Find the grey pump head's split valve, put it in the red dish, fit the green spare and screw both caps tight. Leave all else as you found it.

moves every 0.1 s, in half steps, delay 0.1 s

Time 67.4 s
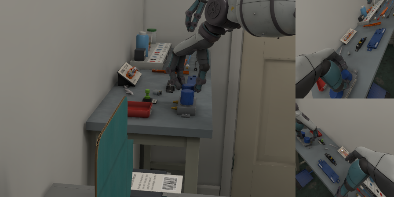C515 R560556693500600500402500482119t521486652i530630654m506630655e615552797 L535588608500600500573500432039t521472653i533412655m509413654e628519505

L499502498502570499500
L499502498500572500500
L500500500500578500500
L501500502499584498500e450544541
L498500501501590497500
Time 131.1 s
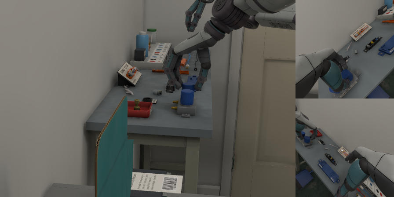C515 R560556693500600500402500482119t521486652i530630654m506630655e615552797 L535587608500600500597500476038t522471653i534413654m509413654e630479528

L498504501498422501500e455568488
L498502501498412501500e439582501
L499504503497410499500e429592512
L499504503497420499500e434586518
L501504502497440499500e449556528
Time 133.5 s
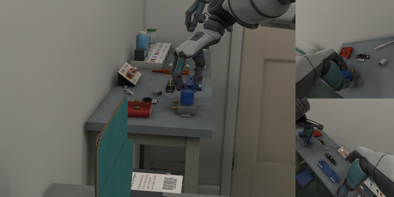C515 R559556693500600500402500482119t521486652i530630654m506630655e615552797 L535588608500600500583500555029t522467653i534417654m509417654e614504527

L499500498500572500500t501481495i499509498m500509497
L499500498502584499500t501481495i499510498m500510497e551524430
L499500498504590500500e554522433
L500500500504586500500e547516447
L500500500503578501500e535514461
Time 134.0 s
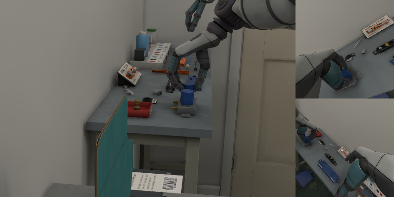C515 R560556693500600500402500482119t521486652i530630654m506630655e615552797 L535588608500600499599499485028t522466653i534418654m509418654e626508512

L500500500503572501500
L500500500502566499500
L500500500503562498500
L501500502502562499500e498534489
L501500502502562499500e491534496
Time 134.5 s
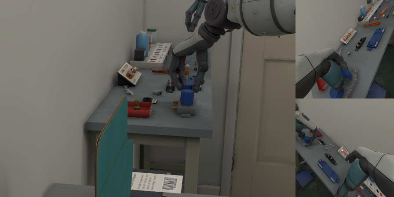C515 R559556693500600500402500482119t521486652i530630654m506630655e615552797 L535588607500600500573500431028t522466653i534418654m509418654e629516506

L501500502502564499500
L501500502502568499500
L501500502499572498500e466558517
L501500502499580498500
L501498502499588498500e444544547
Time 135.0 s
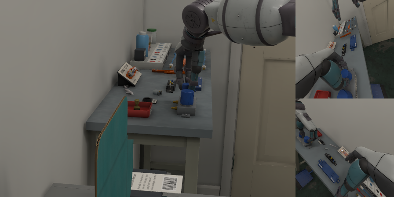C515 R559556693500600500402500482119t521486652i530630654m506630655e615551797 L534589607499600500518500402028t521466653i534418654m509418654e621530509

L501498502499596498500e433530566
L501498502499604498500
L501498502499608498500e427516591
L501498502497610499500e430502599
L501498502496610500500e435490603
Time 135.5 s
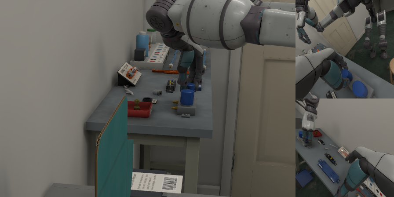C515 R559556693500600500402500482119t521486652i530630654m506630655e615552796 L534589607499600502431501428028t521466653i534418654m509418654e604537529

L501498502496608500500e447478595
L501498502494600499500e461444588
L501498502494586499500e476424574
L500498500496560500500e488430552
L502498499496528500500
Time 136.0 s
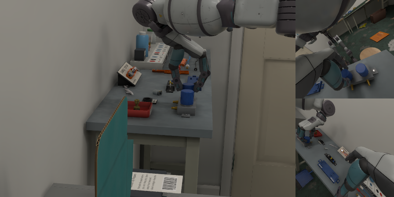C515 R559556693500600500402501482119t521486652i530630654m506630655e615552797 L534589608501600502400501500028t523467653i534418655m509419654e595525548

hold
L501498497t500479494m499507497
hold
Lt500490498i499504499m500504499
Lt501500500i501500500m501500500
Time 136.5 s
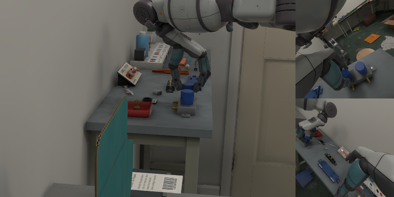C515 R559556693500600500402500482119t521486652i530630654m506630655e615552797 L534589608501600501400501504028t522467653i534418655m509419654e595524550

Lt500501500i500499500
Lm500499500
L501498497498490501500t500500499i499499500
L499498498498474501500t500501500i500498500m500498500
L499498498500454500500t500503500i500496500m500496500e513500473
L501498497501436502500m500496499
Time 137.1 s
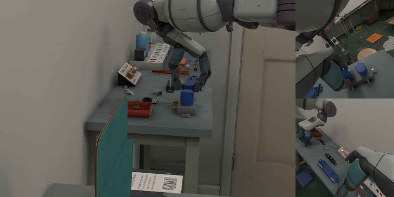C515 R560556693500600500402500482119t521486652i530630654m506630655e615552797 L535589608500600500400500491033t522470653i534416655m509417655e596524547

L501496497501420502500e530498439
L501498497500404500500t499500500m500499500e541494422
L501496497500394500500i499500500e557490410
L502496499503390501500e568482402
L502496499504390502500
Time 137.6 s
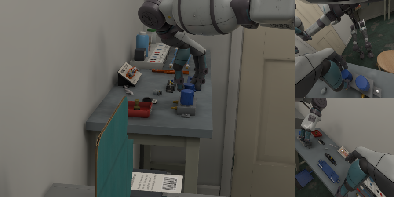C515 R559556693500600500402500482119t521486652i530630654m506630655e615552797 L534588607500600498439499421038t522472653i534413655m509413654e607521528

L502496499504390502500m500499500e580460414
L502498499504394502500
L503498501502402503500e568432455
L503502501502410503500
L500498500502418503500e548400505
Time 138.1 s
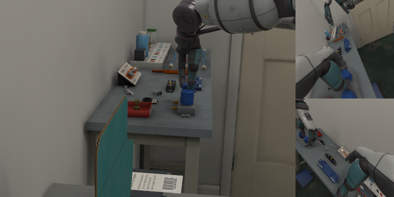C515 R560556693500600500402500482119t521486652i530630654m506630655e615552797 L535587607501600499528499404039t522472653i533413655m509412654e625506514

L501502502501426502500
L501500502499432503500e529360572
L502500499499444503500
L502496496499456503500e515416561
L502500496498464501500e508468523
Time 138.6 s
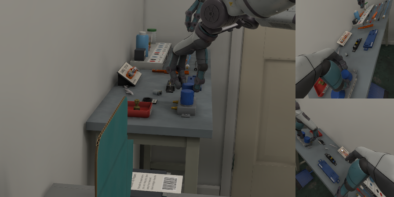C515 R560556693500600500402500482119t521486652i530630654m506630655e615552797 L535587608501600500578500437039t522472653i533413655m509412654e631477528

L500502496498464501500e502492506
L499502498498464501500e500496504
L498500501498464501500e498494508
L500500504500456500500e493504504
L499500503501444502500e486522492
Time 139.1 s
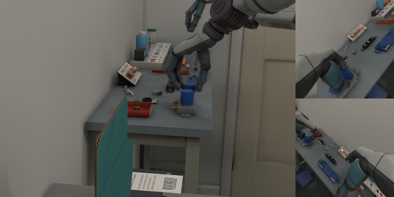C515 R560556693500600500402500482119t521486652i530630654m506630655e615552797 L535588607501600500594499466039t522472653i533413655m509412654e631477529

L500504500499438503500e475540487
L499502498498430501500e461554491
L500504500498416501500e446566504
L499504503498408501500e436566522
L500506504497416499500e433570528
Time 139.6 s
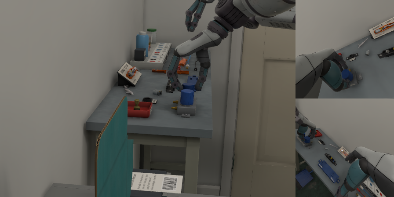C515 R560556693500600500402500482119t521486652i530630654m506630655e615552797 L535588607499600501595500531039t522472653i533413655m509412654e620491528

L500504504499434498500e444566524
L503504501499464498500
Le486516509
L503500501497498499500
hold
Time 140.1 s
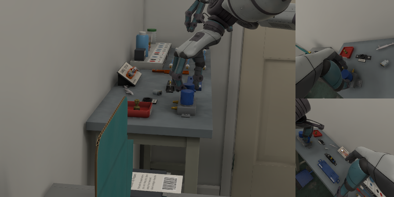C515 R559556693500600500402500482119t521486652i530630654m506630655e615552797 L535588607500600500576500565039t522472653i533413655m509412654e613499531

hold
Lt500497500i500503500m500502500
L500500500t500495500i500505500m500505500
Lt500495500i500505500
Lt499500500i500505500m500505500
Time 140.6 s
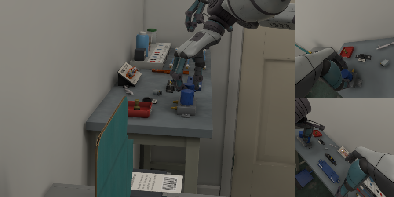C515 R560556693500600500402500482119t521486652i530630654m506630655e615552797 L535589608500600500576500565033t522469653i533416655m509415654e613499532

Lt500501500i500501500m500505500
L500500500502502499500t500499500i500502500m501500500
L500500500502518499500t501490498i500505499m500502499
L501500502500536500500t501483496i499508498m500505498
L500500500500556500500t501483496m499506498
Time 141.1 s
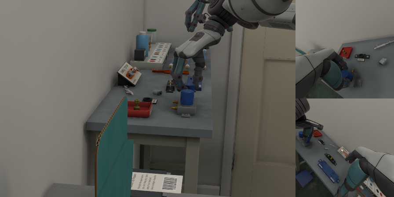C515 R559556693500600500402500482119t521486652i530630654m506630655e615552797 L535589608500600500584500555029t522467653i534418655m509418654e615500528

L500500500502572499500i499509497m499507497e544518434
L500500500502584499500t501484496m499508497
L502500499503590501500t502481495i499511497m500509497e553520434
L502500499503586501500t502479494i498511497m500509497e547514447
L500500500504576500500
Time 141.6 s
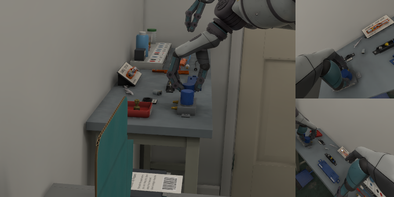C515 R560556693500600500402500482119t521486652i530630654m506630655e615552797 L535589608500600499599500485028t522466653i534418655m509418654e626505513

L500500500503568498500i498512497m500510497e522526467
L500500500503566498500
L501500502502564499500
L501498502502562499500e493578478
L501498502502564499500e486608478
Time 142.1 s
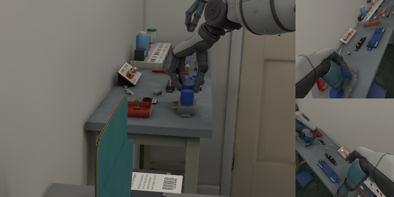C515 R560556693500600500402500482119t521486652i530630654m506630655e615552797 L535589608500600499573500432028t521467653i534419655m509418654e628516506

L501498502502568499500e479612489
L501498502502570499500
L501498502502574499500
L501498502499582498500e454542539
L501498502499590498500
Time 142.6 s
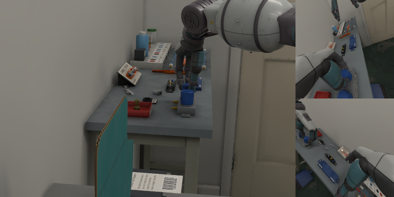C515 R559556693500600500402500482119t521486652i530630654m506630655e615552797 L534589607499600500516500401028t521467653i534419655m509419654e620537509

L501498502499598498500e432520572
L501498502499604498500
L501498502497608499500e424500597
L501498502497610499500e429482601
L501498502496610500500
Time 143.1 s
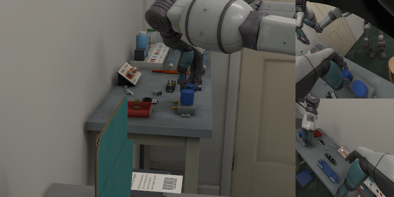C515 R559556693500600500402500482119t521486652i530630654m506630655e615551797 L534589608499600502429501430028t521467653i534419655m509419654e603540530

L501498502496610500500e446454598
L500498500494600499500e463420587
L500496500494582499500e476408574
L500496500496554500500e489434547
L501498497496526500500
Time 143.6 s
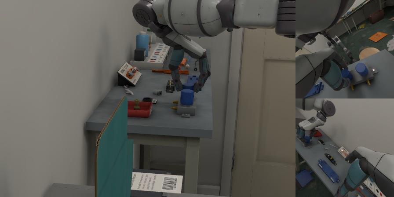C515 R559556693500600500402500482119t521486652i530630654m506630655e615552796 L535589608501600502400501502028t523467653i534419655m509420654e595526548

hold
L499496498497500502500
Li498511497m499508497
Lt501490498i499505499m500504499e501490502
Lt501500500i501500500m501500500e502480503
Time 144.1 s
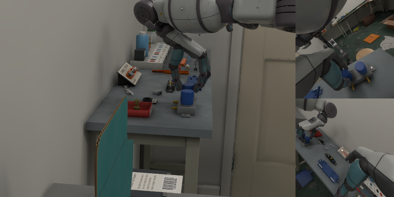C515 R560556693500600500402500482119t521486652i530630654m506630655e615552796 L535589608500600501400500505028t522467653i534419655m509419655e595524550

Lt500501500i500499500m501500500e505478504
Lt500501500m500500499e503480505
L501500497500488500500t500501500i499500500m499500500
L499498498500472500500t500501500i500499500m500499500e507492489
L501498497500452500500t500504500i500496500m500496500
